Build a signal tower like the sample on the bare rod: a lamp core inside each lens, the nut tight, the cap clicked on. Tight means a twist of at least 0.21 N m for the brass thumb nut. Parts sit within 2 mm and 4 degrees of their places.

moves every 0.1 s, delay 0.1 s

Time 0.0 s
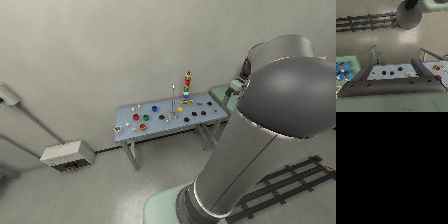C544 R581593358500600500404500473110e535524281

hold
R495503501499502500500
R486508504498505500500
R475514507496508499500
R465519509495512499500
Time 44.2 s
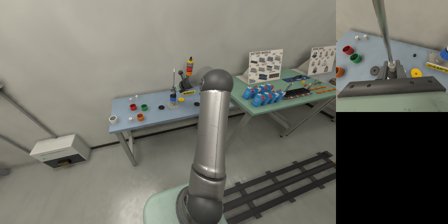C544 R508629447450564559576500565021e537550332

R500513500
R500507500
R500504500
R500502500500500500525
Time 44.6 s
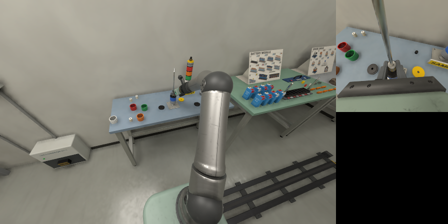C544 R508635447450564559576500565021e539552334

hold
hold
R499499500
hold
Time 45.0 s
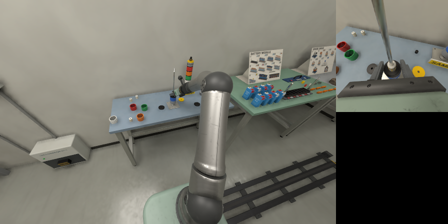C544 R508636447450564559576500565046e539552335

hold
hold
R506497493
R514495486500500500511
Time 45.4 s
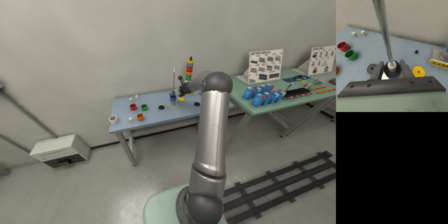C544 R508636447450564559576500565046e539552334

R522495482500502500500
R527499484499504500510
R533504496499506500500
R538511510500509499505e515507504
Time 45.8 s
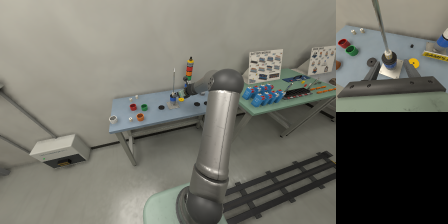C544 R518634440453564560579500561067e543548329

R542515520500510499500
R545514523500510500500
R545514525500510500500
R545513525500511500500
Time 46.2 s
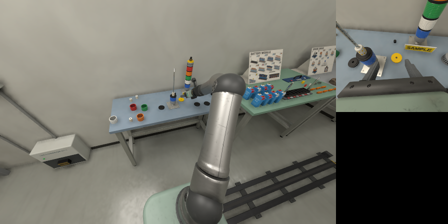C544 R537641448463565566587500549072e549553333

R545512525500511500500
R546512524500510500503
R547512524501510500500
R546511524501510500500
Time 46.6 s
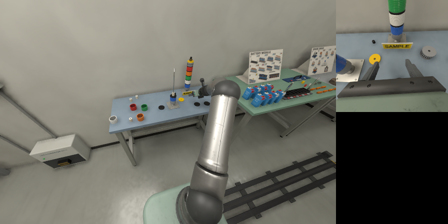C544 R557646459473565571594500535075e552563340

R545511522501510500500
R541510520500510500500
R533508516500508500500
R522505511501505499500
